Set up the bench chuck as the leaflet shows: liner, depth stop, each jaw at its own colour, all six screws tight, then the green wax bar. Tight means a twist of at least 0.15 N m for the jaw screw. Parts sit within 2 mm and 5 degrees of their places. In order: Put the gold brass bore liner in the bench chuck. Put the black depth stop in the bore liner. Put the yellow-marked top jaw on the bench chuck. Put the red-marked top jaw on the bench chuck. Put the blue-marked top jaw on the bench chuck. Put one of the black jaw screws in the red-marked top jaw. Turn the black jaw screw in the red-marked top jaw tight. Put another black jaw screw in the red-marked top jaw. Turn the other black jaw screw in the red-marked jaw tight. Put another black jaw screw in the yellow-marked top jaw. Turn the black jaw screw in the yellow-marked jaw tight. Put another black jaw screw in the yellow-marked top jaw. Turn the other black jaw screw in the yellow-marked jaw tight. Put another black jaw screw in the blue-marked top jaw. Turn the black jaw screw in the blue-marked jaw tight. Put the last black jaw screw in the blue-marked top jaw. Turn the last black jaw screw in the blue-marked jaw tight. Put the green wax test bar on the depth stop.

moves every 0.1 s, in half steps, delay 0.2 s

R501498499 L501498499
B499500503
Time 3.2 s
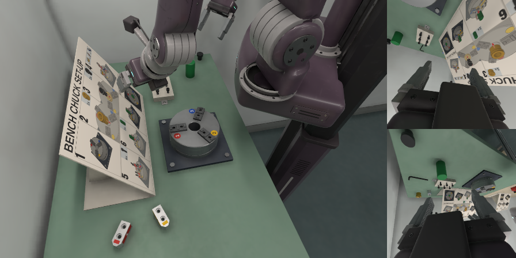C551 R523612457456573448575498434094e554501480 L473596366457574551419494441094e518488341

B498500512
B496501524
B494501537
B493501548
B491501558
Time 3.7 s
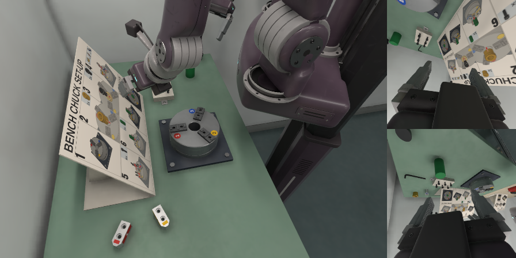C551 R521612454459573445578498438094e552501478 L475596361455575549422494437094e521488338

B489501565
B488501571
B488501577
B488501578
B488502577
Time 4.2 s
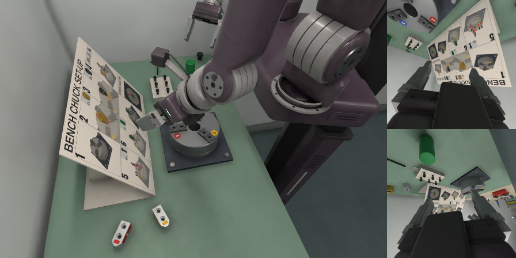C551 R512612437473573437591498458094e538501468 L490596335445574537439494421094e538488325

B487502577
B488501573
B489501566
B491501559
B492501548
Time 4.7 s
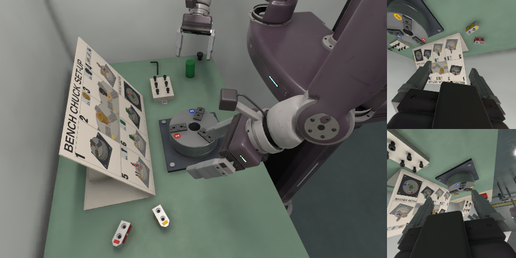C551 R508612414491573432599498485094e523501451 L514596310436574520464494407094e564488314

R499500501 L499500501 B494501538
B496501526
B498500513
hold
hold
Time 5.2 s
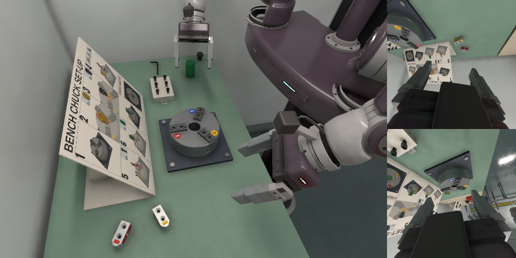C551 R508612402501573432600498499094e517501439 L530596300434574511477494403094e580488311

hold
hold
hold
R493500507503494503472
R480502517507486507500
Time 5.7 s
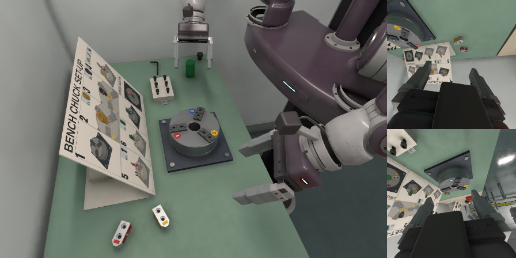C551 R508612402501573432600498499094e517501439 L530596300434574511478494403094e580488311

R465512530513476513500
R449524540519468518500
R434534550524462521500
R424538554526460522500
R416540557526460525500
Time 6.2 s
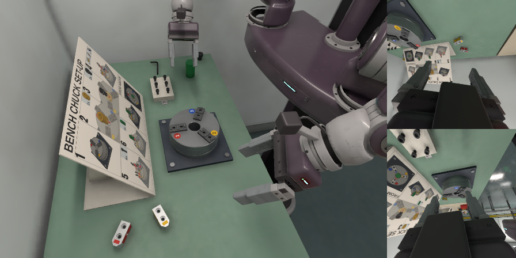C551 R499616409506580441598507520066e514502439 L530596300434574511478494403094e580488311

R414538556527462527500
R413534555527464527500
R409532553527464527500
R404530549527464527500
R401526546529466528500
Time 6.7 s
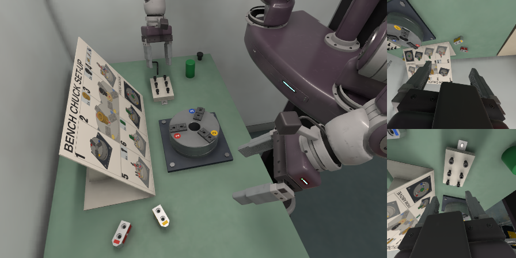C551 R476626424504593463581519556066e504510439 L530596300434574511478494403094e580488311

R400520545527468529500
R397516542527466529500
R396512538527466529500
R394508534527468529500
R390506529527468532500
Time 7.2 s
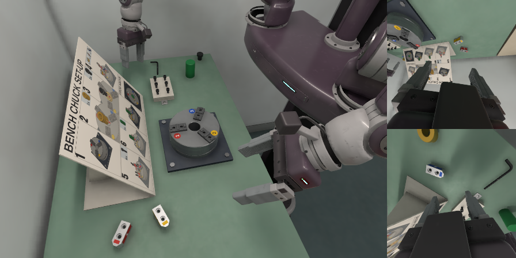C551 R448633436489598485553519583066e496519437 L530596300434574511478494403094e581488311

R393502524527468532500
R398498518526470531500
R408496514526472528500
R428502508521478524500
R443506503514484520500
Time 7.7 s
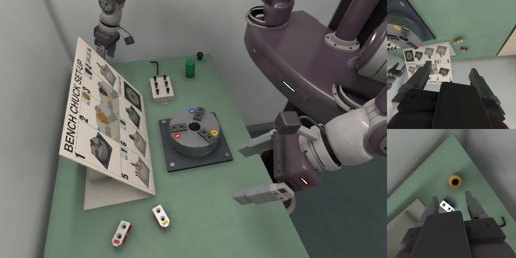C551 R418635443464593502520505598066e489533434 L530596300434575511478494403094e581488311

R470512502509490511500
R492516500
R503510500
R503502500
hold
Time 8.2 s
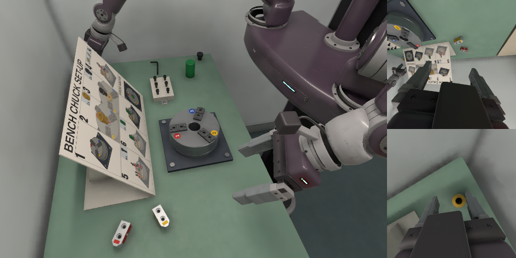C551 R410639443456589505511500599066e487540434 L530596300434575511478494403094e581488311

hold
R503498500
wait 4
R503496500
hold
R503496500
hold
hold
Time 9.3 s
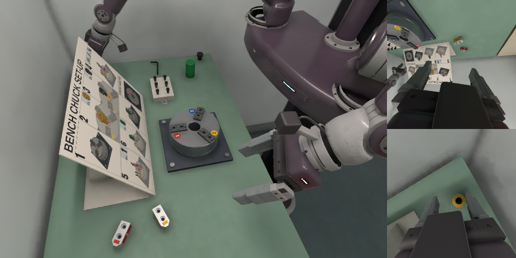C551 R410638443455589505511500599066e487540434 L530596300434575511478494403094e581488311

R506508506500502500500
R510522513
R513534518500504500500
R511536520499504501500
R507530513
R506520506500502500500
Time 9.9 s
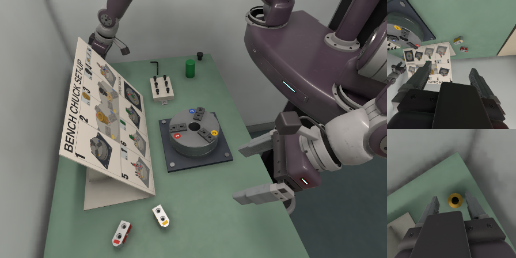C551 R412645446456589506514500599066e487544436 L530596300434575511478494403094e581488311

R504508501
hold
hold
hold
hold
R501498501500500500460
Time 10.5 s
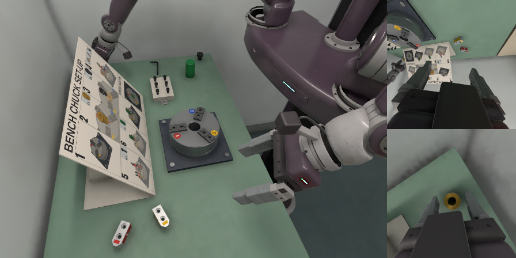C551 R412648447456589506515500599066e487547436 L530596300434575511478494403094e581488311

R501498501500500500460
R501498499501500501460
R501498499501500501490
R503490500500500500490
R503476500500500500490
R513460493
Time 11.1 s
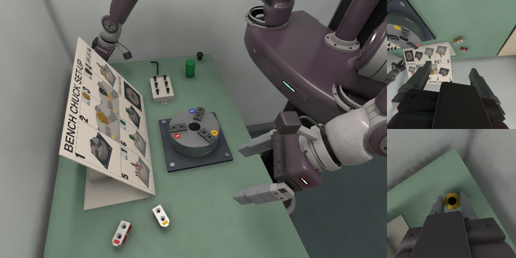C551 R412648447455589507515500599040e487547436 L530596300434575511478494403094e581488311

R535450481500498500500
R559448468500494500500
R580454458499492499500
R590466451499492499500
R596476448499492499500
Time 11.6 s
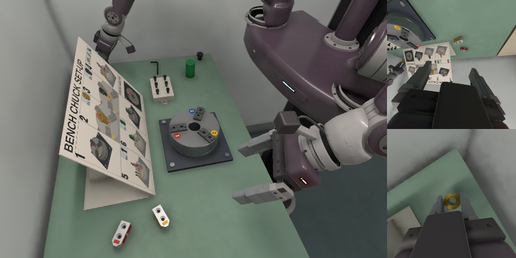C551 R419639444455589506513500599040e490534434 L529596300434575511478494403094e581488311

R597482447499490499500
R597484447500488500500
R598484445501488499500
R598484445500488497500
R596484443499484499500
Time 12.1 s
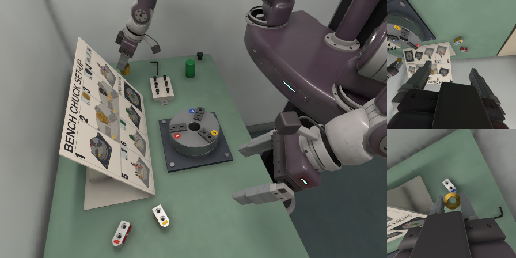C551 R443632431454589502505500600040e499517428 L529596300434575511478494403094e580488311

R593486440499482499500
R591484436500480500500
R588484430500476500500
R586482424499472499500
R581482420499468499500
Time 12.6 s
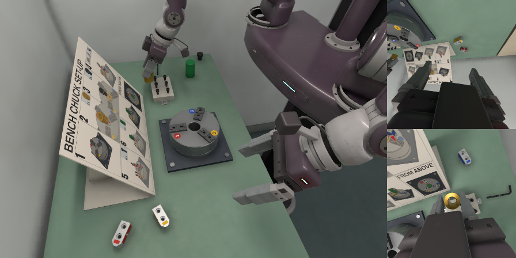C551 R471628414455589495488499599040e511507417 L530596300434575511478494403094e580488311

R576482417499466499500
R574482413499462499500e536482446
R571482410499460499500e535482447
R568480407499458499500
R567482409499458499500
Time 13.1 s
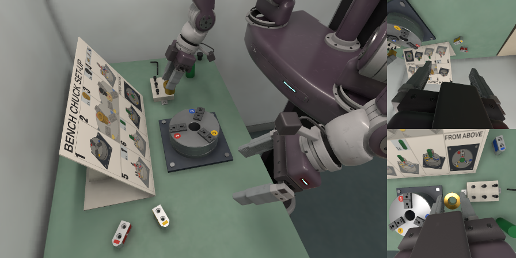C551 R491623392459589482459499591040e521502403 L530596300434575511478494403094e580487310

R564482409497458500500
R559488420497462500500
R552494430499468499500
R541502447499476499500
R525512469499484499500
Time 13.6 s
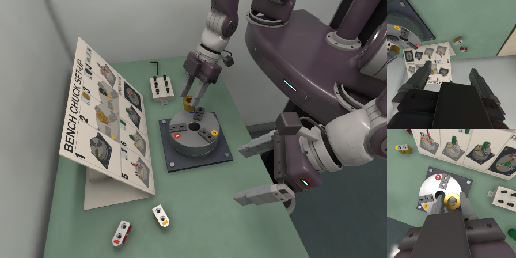C551 R506620371466589470432499574040e530499394 L530596300434575511478494403094e580487310

R513516484
R504512496
R501506501
hold
hold
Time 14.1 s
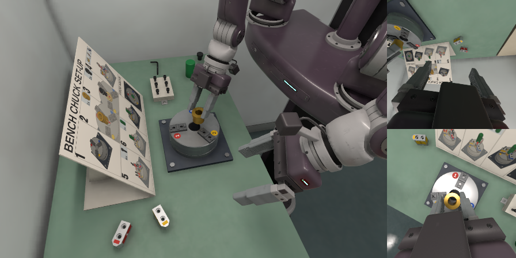C551 R511623363471589466424500565040e532502388 L530596300434574511478494403094e580487310

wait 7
R501498504
hold
hold
hold
R500500500
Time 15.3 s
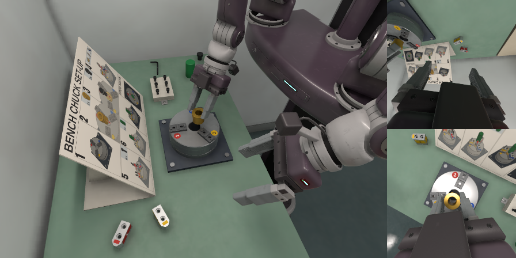C551 R511623363471589466424500565040e532502388 L530596300434574511478494403094e580487310

R497504500
R496506501
R496508501
R496508499
R496506499
R494506500
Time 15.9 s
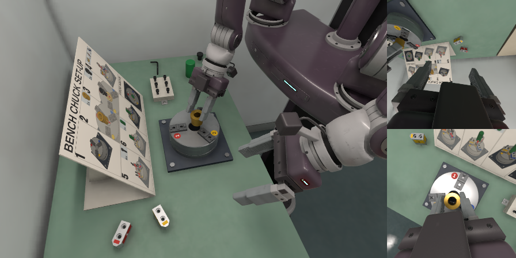C551 R510626363471589466424500565040e530505386 L530596300434574511478494403094e580487310

R496508501
R499508501
R500508500
R501508501
R501508501
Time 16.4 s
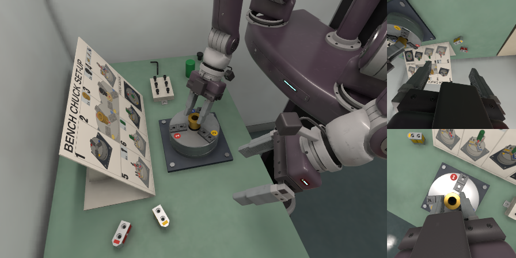C551 R509628362471589466424500565040e529507385 L530596300434574511478494403094e580487310

R500508503
R501510504
R501510504
R501510504
R501508504
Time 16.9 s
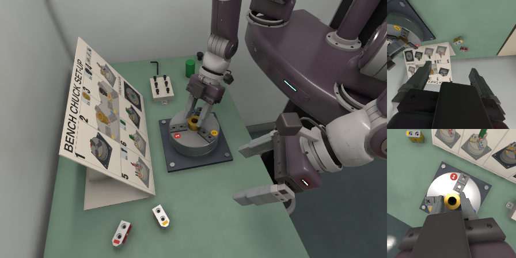C551 R509631362471589465424500565040e527510384 L530596300434574511478494403094e580487310

R501508504
R501510504
R501510504
R500498503500500500500
hold
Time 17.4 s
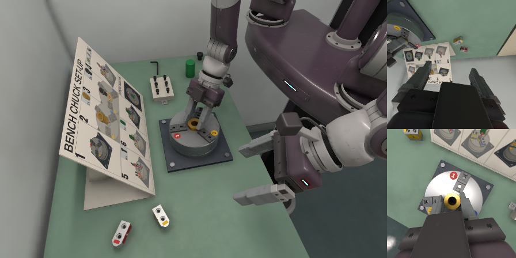C551 R509634362471589465424501565040e526513383 L530596300434574511478494403094e580487310

hold
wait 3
R500498503501500501514
hold
hold
hold
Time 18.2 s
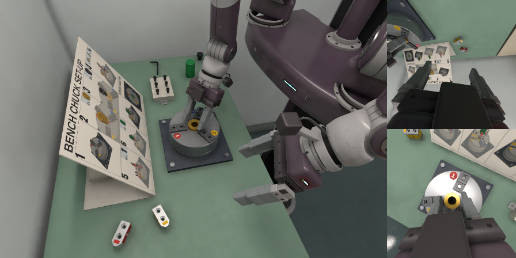C551 R509634362471589465423500564054e526513383 L530596300434574511478494403094e580487310

hold
R501490504
R500478506500502500500
R490476527500510500500
R478482554500520500500
R464490580500528500500
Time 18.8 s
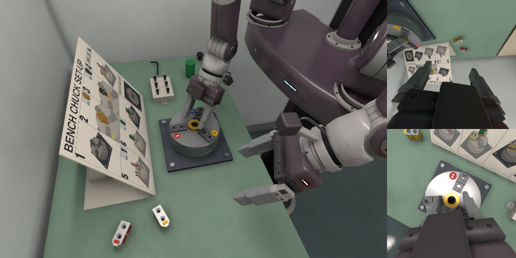C551 R508632363471589466424500565054e527511384 L530596300434574511478494403094e580487310

R456496597501536499500
R454500604503540500500
R456502605503542500500
R460504609503544500500
R467506611503546500500
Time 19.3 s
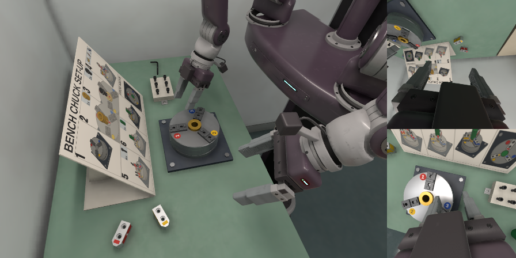C551 R499629383464590475443501582054e520508397 L530596300434574511478494403094e580487310

R478504613503546500500
R488504615501544499500
R498504616501544499500
R508504617503546500500
R519504614503548500500
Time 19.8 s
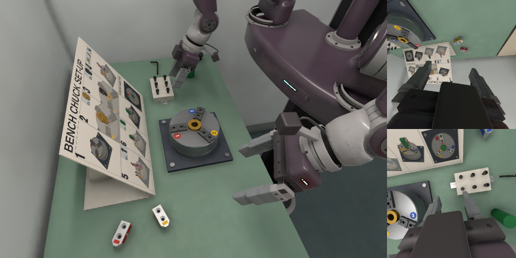C551 R491631411458590491480501598054e512509416 L530596300434574511478494403094e580487310

R531504611501548499500
R538504610503548497500
R542502609503550497500
R546502607501550499500
R549504607501550499500
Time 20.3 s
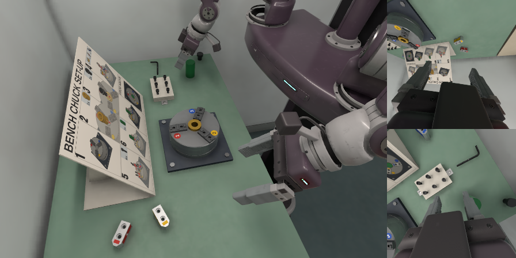C551 R498632443460591510526501597054e514510442 L530596300434574511478494403094e580487310

R548504606501548499500
R546504604500548497500
R545506600500544497500
R542510592501538499500
R533514575501530499500
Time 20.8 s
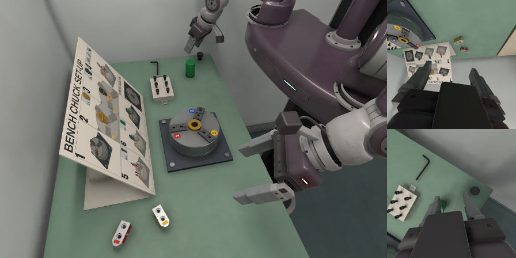C551 R509633471469592525564501576054e524511462 L530596300434574511478494403094e580487310

R525520555501522499500
R517524534501514499500
R507524513
R501516501501502499500
hold
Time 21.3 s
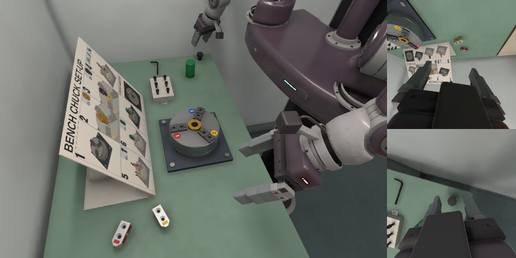C551 R516638486475592530578501562054e528515470 L530596300434574511478494403094e580487310

R501500499
hold
hold
hold
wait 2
R500498497
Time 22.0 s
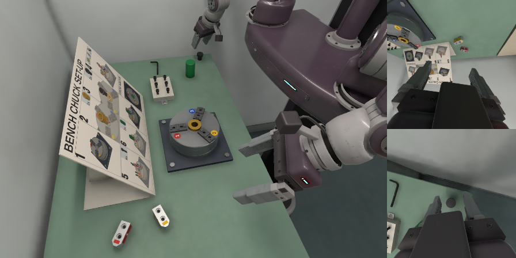C551 R516640486476592531579500561054e527518471 L530596300434574511478494403094e580487310

hold
hold
R501508493
R501520487500498500500
R501528484500496500500
R500532486500494500500
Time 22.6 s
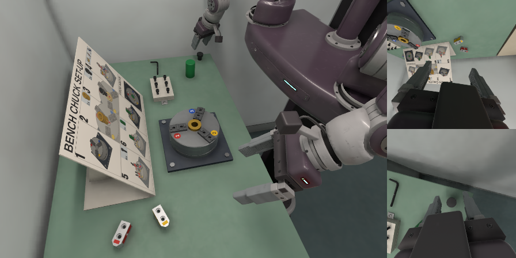C551 R516642484476592530579500562054e526520471 L530596300434574511478494403094e580487310

R500528489
R503518494
R503506497
hold
R500498500
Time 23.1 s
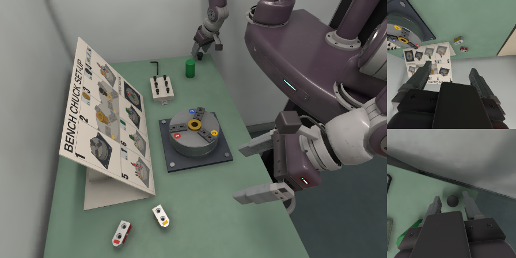C551 R516648482475592530577500564054e524526472 L530596300434574511478494403094e580487310

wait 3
R501500501
R501502501
R501502501
hold
hold
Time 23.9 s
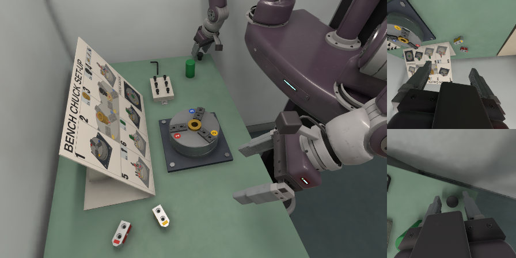C551 R516649483475592530577500564054e524527472 L530596300434574511478494403094e580487310

R501498499500500500460
R501498499500500500460
R501500499500500500463
hold
R500496500
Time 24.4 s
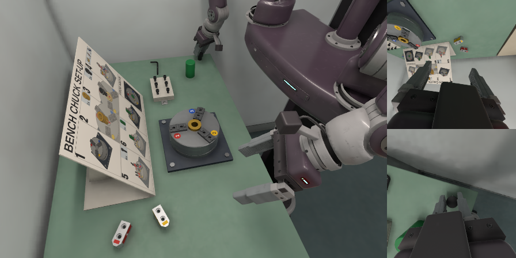C551 R516649483475592530577500564029e524527472 L530596300434574511478494403094e580487310

R501484499
R500466497
R494444486500496500500
R488428472500488500500
R478426448500478500500
R467428425500470500500
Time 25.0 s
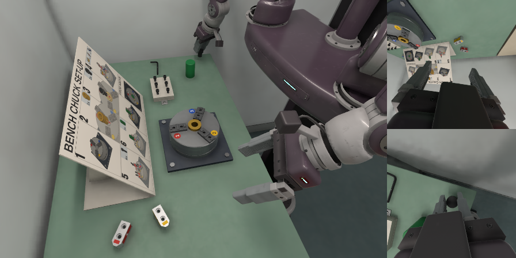C551 R515640481475592529576500566029e526516467 L530596300434575511478494403094e580487310

R460442407500462500500
R455456400499456501500
R454464393499450501500
R454470393499450501500
R455472392497450500500
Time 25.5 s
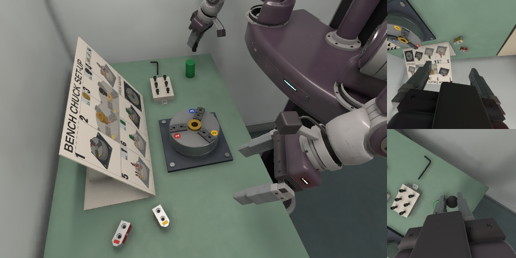C551 R506625459467592521551499586029e523501446 L530596300434575511478494403094e580487310

R457472390497448500500
R459472390497450500500
R464470389499450501500
R474468387499452501500
R483466386497454500500
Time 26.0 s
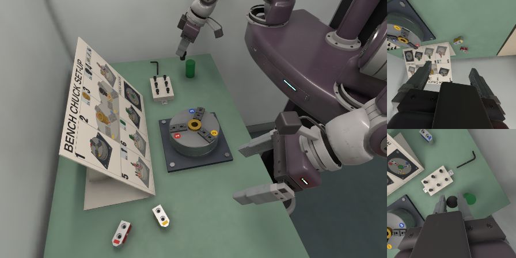C551 R495618434462592506513499599029e522496429 L530596300434575511478494403094e580487310

R495464385497456500500
R506464385497454500500
R519464390497456500500
R529462391497456500500
R539464392499456499500
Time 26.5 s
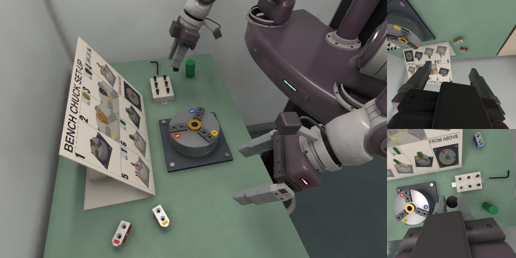C551 R492609401463592489468498595029e532488413 L530596300434575511478494403094e580487310

R547468392499456499500
R550486392497458497500
R550508395496460499500
R542544412497468500500
R532570433499476499500
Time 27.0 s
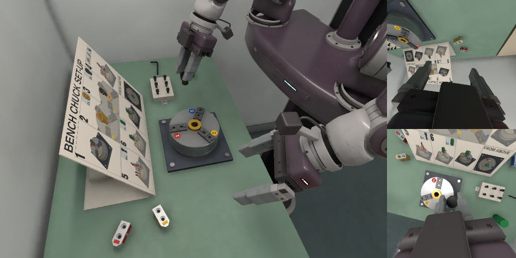C551 R501602377469592477438499578029e540485406 L530596300434574511478494403094e580487310

R521578462499486499500
R511574483497492500500
R507558496
R504542501
R503524503500500500500
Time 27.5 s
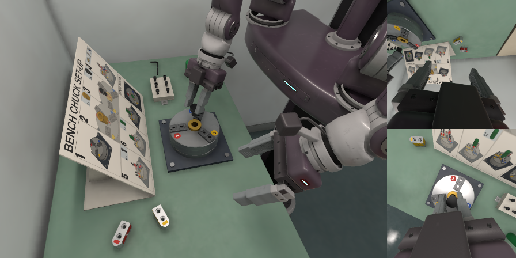C551 R508621361475592471424500565029e532500388 L530596300434575511478494403094e580487310

R500512503
hold
hold
hold
hold
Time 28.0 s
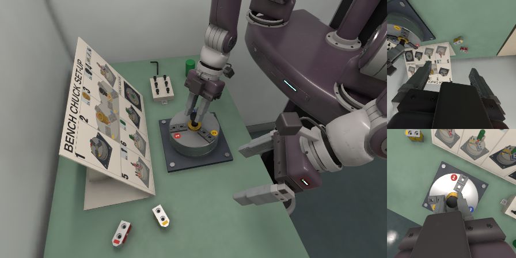C551 R508626361475592471424500565029e530504386 L530596300434574511478494403094e580487310

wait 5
R501498504
hold
hold
hold
R501502501
R501506501
R503508503
R503510503
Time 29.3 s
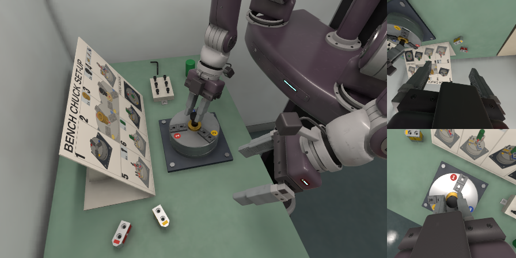C551 R508626362475592471424500565029e530504386 L530596300434574511478494403094e580487310

R501510501
R500508503
R501510504
R503510503
R501510501
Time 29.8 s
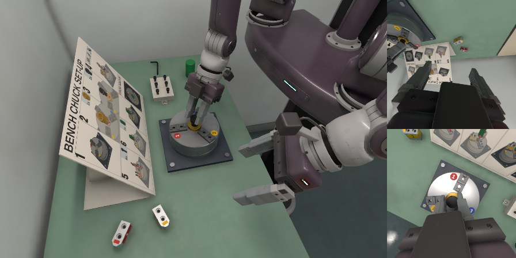C551 R508629362475592471424500565029e528507384 L530596300434574511478494403094e580487310

R500510503
R500508503
R503508503
R503510503
R501508504
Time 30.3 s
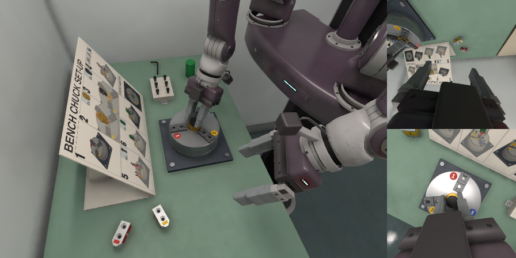C551 R508632362475592471424500565029e527510383 L530596300434574511478494403094e580487310

R501498501
hold
hold
R500498503
hold
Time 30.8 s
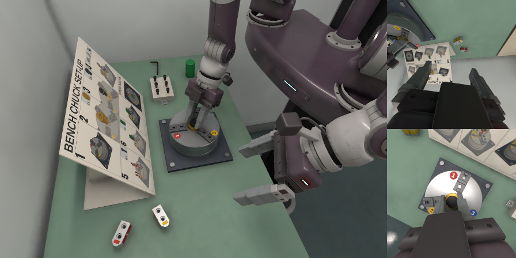C551 R509633362475592471424500565029e527511382 L530596300434574511478494403094e580487310

hold
R501498501500500500521 L500498503500502500460
L492496509503508497460
L480498514507516493469
R500500503 L465512524511532483500
R500498503 L454530530512546473500
